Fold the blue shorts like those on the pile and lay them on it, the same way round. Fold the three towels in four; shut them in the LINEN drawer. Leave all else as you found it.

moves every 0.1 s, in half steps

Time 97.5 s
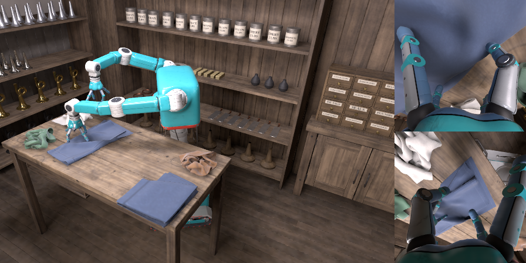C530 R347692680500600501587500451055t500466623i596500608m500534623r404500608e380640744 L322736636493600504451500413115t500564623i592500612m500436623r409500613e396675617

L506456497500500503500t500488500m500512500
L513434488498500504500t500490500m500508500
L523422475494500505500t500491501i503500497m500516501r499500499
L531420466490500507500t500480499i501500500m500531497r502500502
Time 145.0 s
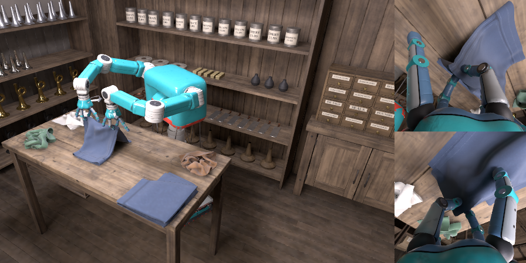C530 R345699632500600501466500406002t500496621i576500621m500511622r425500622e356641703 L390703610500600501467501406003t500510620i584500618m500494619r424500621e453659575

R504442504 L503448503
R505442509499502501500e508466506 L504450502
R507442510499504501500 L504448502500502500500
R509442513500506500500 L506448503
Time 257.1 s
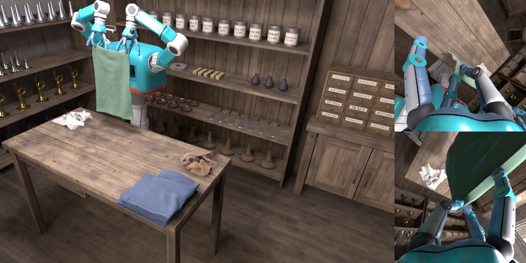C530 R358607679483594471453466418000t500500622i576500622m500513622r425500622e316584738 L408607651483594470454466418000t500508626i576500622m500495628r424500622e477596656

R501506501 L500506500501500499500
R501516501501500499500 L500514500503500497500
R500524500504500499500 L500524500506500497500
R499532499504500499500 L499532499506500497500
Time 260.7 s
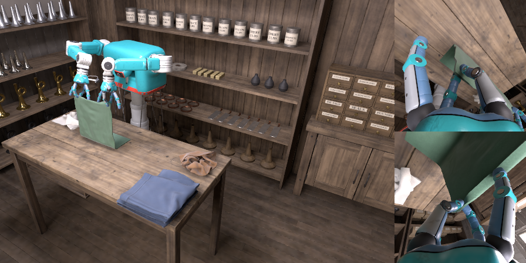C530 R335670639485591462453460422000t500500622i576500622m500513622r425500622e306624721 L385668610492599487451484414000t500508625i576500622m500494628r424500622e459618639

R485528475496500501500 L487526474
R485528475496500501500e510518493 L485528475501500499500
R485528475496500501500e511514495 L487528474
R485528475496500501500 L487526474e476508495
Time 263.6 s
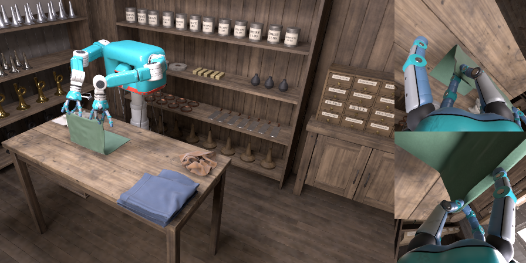C530 R327689624484589456453454425000t500500622i576500622m500513622r425500622e316638717 L377687596492599487451485414000t500508625i576500622m500494628r424500622e445628635

R513510523507500499500 L516512526496500501500
R516514529507500499500 L519514532496500501500
R519516532509500497500 L520516533494500503500
R517518533510498499500 L520520536
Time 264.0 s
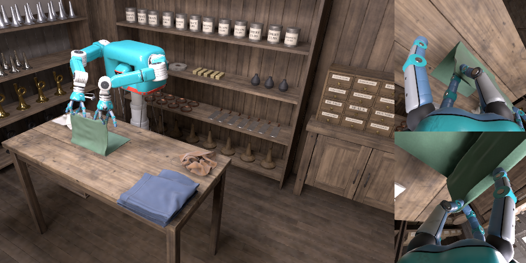C530 R330693630485591462452459422000t500500622i576500622m500513622r425500622e312638718 L380691602491598483451481415000t500508625i576500622m500494628r424500622e452628636

R519518532510498499500 L522520535497500503500
R519518532509500497500 L522520535496500504500
R517518533509500497500 L519518535494500503500
R517520533509500497500 L519520535496500501500
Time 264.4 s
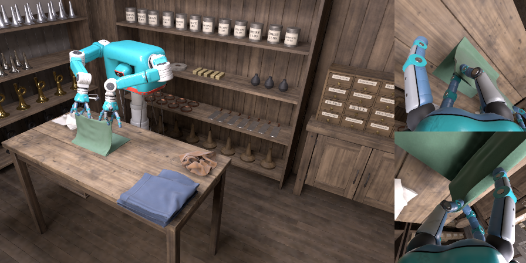C530 R334698637487594468453465419000t500500622i576500622m500513622r425500622e309640718 L384696609489597480452478415000t500508625i576500622m500495628r424500622e459629636

R517522530509500497500 L520522533496500501500
R516522529509500497500 L519524532494500503500
R516524529509500497500 L519526532496500504500
R515524527509500497500 L517526530496500504500
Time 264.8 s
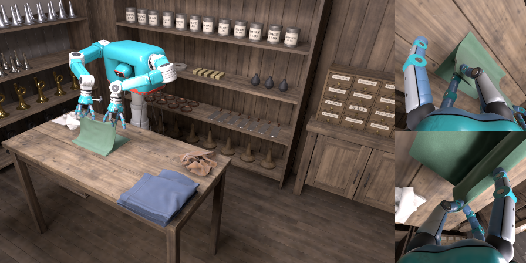C530 R337704643489596474452471417000t500500622i576500622m500513622r425500622e308642719 L388702616487596477452474416000t500508625i576500622m500495628r424500622e464630637

R516526526507500499500 L518528527494500503500
R516526526507500499500 L518528527496500501500
R515528527506500497500 L516528529496500501500
R515528527506500497500 L516530529494500503500
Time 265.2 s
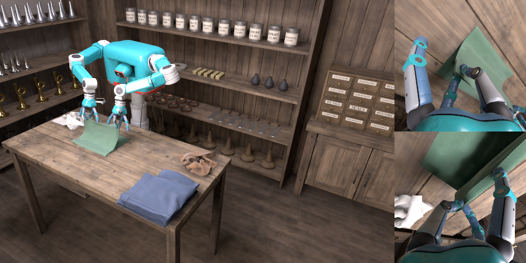C530 R341710648490597478452476416000t500500622i576500622m500513622r425500622e307646719 L391709622486595473453470417000t500508625i576500622m500495628r424500622e467632638

R513528526507500499500 L516530529494500503500
R515526525509500497500 L518528527496500504500e511510503
R515528525509500497500 L518530527496500504500e508512503
R512528524506500497500 L516530526494500503500e507516502
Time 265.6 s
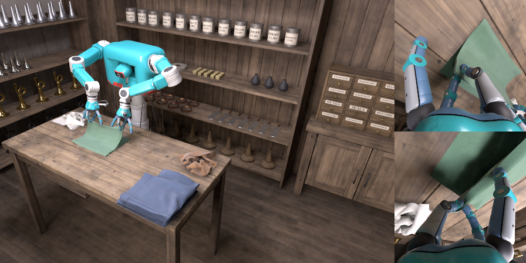C530 R344717653492598484451482414000t500500622i576500622m500513622r425500622e307650720 L395716628483594470453466419000t500508625i576500622m500495628r424500622e470635639

R512530524506500497500 L515530525496500501500
R512530522506500497500 L513532523496500501500
R512532519506500497500 L513536523497500503500
R509534516506500497500 L512536519496500504500
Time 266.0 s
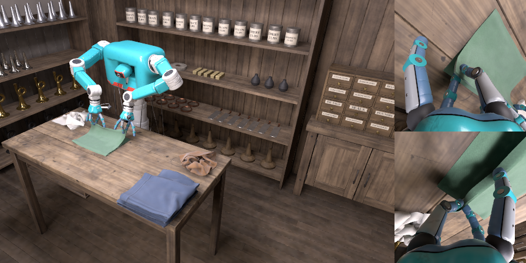C530 R346724658494599488451487414000t500500622i576500622m500513622r425500622e307654720 L397724632481593467454463420000t500508626i576500622m500495628r424500622e471640639

R508534514506500497500 L511536517
R507532513504500499500 L508534514496500501500
R504528510503500500500e510514502 L508530512m500546460
R504520507501500499500e508510500 L505522509
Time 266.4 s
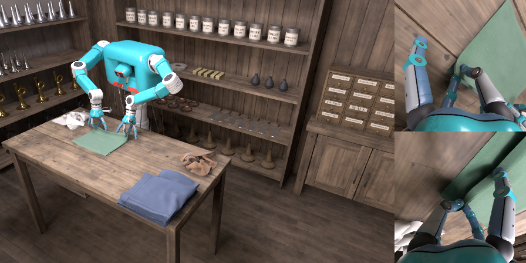C530 R347731660495599491451490413000t500500622i576500622m500513622r425500622e308658721 L399731635480592465454460420000t500508626i576500622m500495627r424500622e471646639

R504514507501500499500e506508500 L505514506499500501500
hold
L501500501
hold
hold
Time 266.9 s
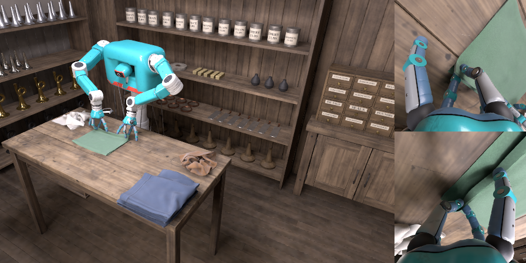C530 R348733660495600492451490413000t500500622i576500622m500513622r425500622e309659721 L399733635480591465455460421000t500508626i576500622m500495627r424500622e471647639

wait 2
R504498507501500499500 L503496503
R507500513 L505496506
L504498504500498500500
R503498506501500501500
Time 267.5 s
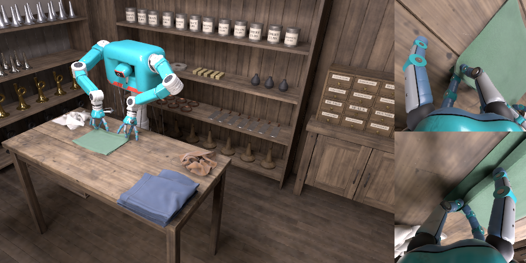C530 R348733662496600492451491413000t500500622i576500622m500513622r425500622e308660721 L400733636480591465455460420000t500508626i576500622m500495627r424500622e471647639

hold
hold
Rt500522481m500468475 Lt500469476m500546461
Rt500512489i505500497m500476484r494500497 L501496501t500479484i505500498m500534475r495500498
R500496500t500492498i512500493m500495496r486500492 Lt500500495i512500494m500511490r487500493
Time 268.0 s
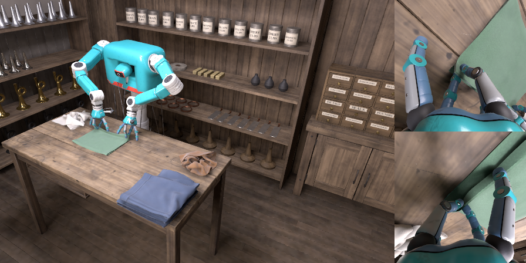C530 R348733662496600493451492413000t500499622i576500622m500512621r424500622e309660721 L400733636480592465455460420000t500508626i576500621m500495627r423500621e471647639

Rt500482501i515500491m500510501r486500491 L501496501t500514497i517500489m500484497r485500491
R501496501t500478501i515500491m500514502r489500493 Lt500516498i514500490m500477497
Rt500480502i511500492m500516504r489500492 Lt500517500i510500493m500475496r492500494
Rt500490501m500508502r493500495 Lt500507500i507500495m500486498r493500494
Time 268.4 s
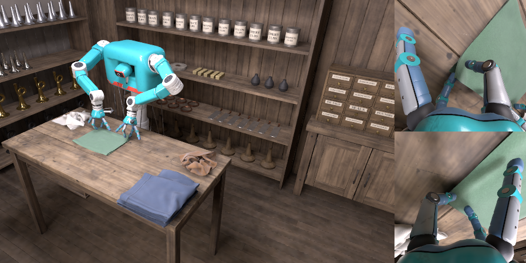C530 R348733662495600493451492413031t500478623i593500611m500522623r409500613e309660721 L400733636480591465455460420030t500523623i592500611m500480623r409500613e471647639

Rt500498501i503500497m500502501r495500496 Lm500496499
Rt500501500 Lt500498500m500501501
R501496501m500499500r499500499
Ri503500497 L500496503
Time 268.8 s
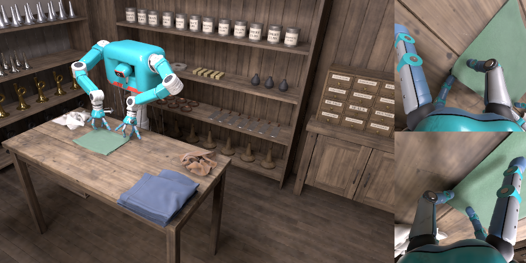C530 R349733662496600493451492413035t500476623i594500611m500524624r404500609e309659721 L400733636480591465455460420035t500524623i595500609m500476623r404500609e471647639

R501494504i502500498 L500494503
R501494504r499500499
R501494501
R501494501 L501496501
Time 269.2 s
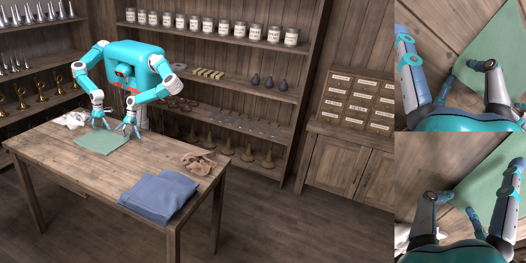C530 R349732662495600493451492413035t500476623i593500611m500524623r405500610e308659721 L400732636480591465455460420035t500524623i595500609m500476623r404500609e471647639

R503494503i502500498
L500496503
L500496503
Ri502500498
hold
Ri502500498
R501496501i504500496 L501496501
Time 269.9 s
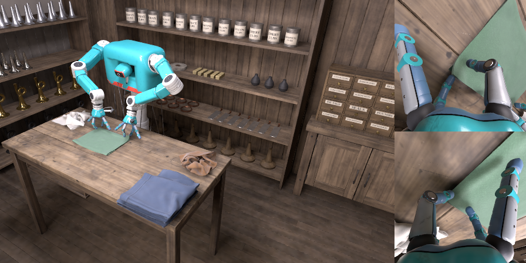C530 R349732663495600493451492413035t500476623i592500613m500524623r405500610e308659721 L399732636480591465455460420035t500524623i595500609m500476623r404500609e471647639

R501486501 L501488501
R500472503 L501480501501502499500
R498458504 L501468501503502497500
R494446505 L499458501504500496500
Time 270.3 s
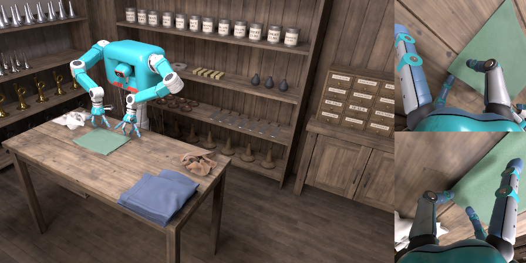C530 R349727663495600493451491413035t500476623i592500612m500524623r405500610e306656721 L400728636481592466454461420035t500524623i595500609m500476623r404500609e472644639

R478440512 L491450503507500496500
R461442517501502499500 L484446504509500495500
R447450522e443466521 L474448505509500495500e476466492
R438460525503500497500e441470525 L466452507509500495500
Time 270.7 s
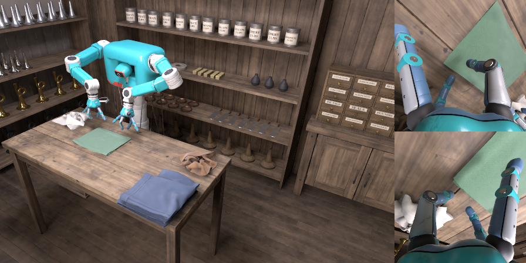C530 R341715666496600493450492414035t500476623i592500612m500524623r405500610e297649724 L396718637484594471453467418035t500524623i595500609m500476623r404500609e470637638

R435464528 L460456510510500493500
R435464528504500499500 L457460510511500495500
R437464526504500499500 L457462510510500496500
R437464526504500499500 L459462509509500495500
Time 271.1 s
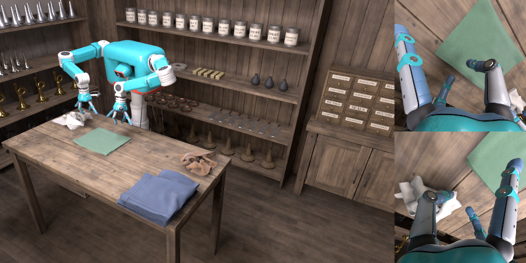C530 R327708672498600495451495413035t500476623i592500612m500524623r405500610e285644731 L388709639488597479452476416035t500524623i595500609m500476623r404500609e461634636

R434464526504500499500 L456460509509500495500
R436466525 L457460510509500495500
R437466526503500497500 L457462510509500495500
R438464528 L457462510509500495500
